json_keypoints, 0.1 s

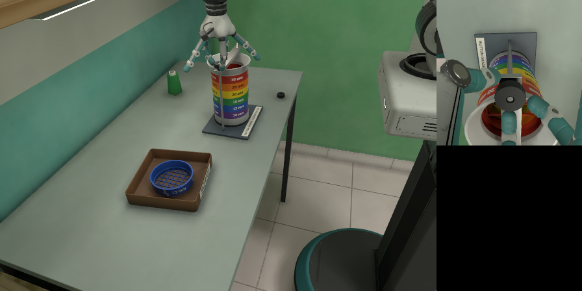R 632 -10 275, 0 0 -100, 54 -84 0, 41, tips 0 -28 147, 111 -36 131, 17 23 146, -17 24 146, -112 -36 130. Camera 317 869 671, 29 -74 -61, -95 -32 -6
{"arm": {"points": [632.4, -10.4, 394.8, 615.8, 15.7, 274.9, 649.1, -35.9, 274.7], "thumb": [0.0, -28.4, 146.9], "index": [110.8, -35.6, 131.2], "middle": [16.7, 23.1, 146.2], "ring": [-17.4, 23.5, 146.4], "little": [-112.0, -36.2, 129.7]}}

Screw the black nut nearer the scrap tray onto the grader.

{"arm": {"points": [633.4, -10.2, 394.9, 606.9, 5.6, 274.9, 659.5, -25.6, 274.8], "thumb": [0.0, -28.5, 146.9], "index": [112.8, -36.6, 128.2], "middle": [16.4, 23.0, 146.2], "ring": [-16.6, 22.8, 146.4], "little": [-112.6, -36.7, 129.7]}}
